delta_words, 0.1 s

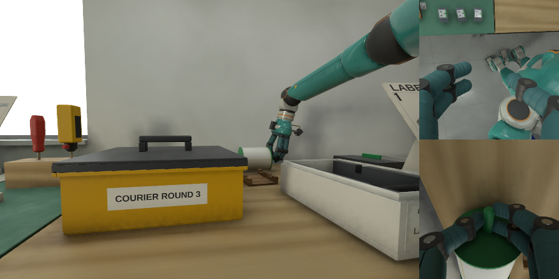R 242 101 625, -24 97 11, 15 14 -98, 6, tips 0 -13 145, 12 11 146, -12 10 146. L -334 -253 -62, 18 96 23, 98 -19 5, 41, tips 0 29 146, 12 -28 147, -12 -28 147. Base. Head -32 3. Camera 152, 0 5 100, 100 0 0

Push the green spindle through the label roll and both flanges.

R down 1 tipaway 0 close 6t500503499i500497499m500498499 L right 0 open 1t500500500i500500500m500500500 B500500500
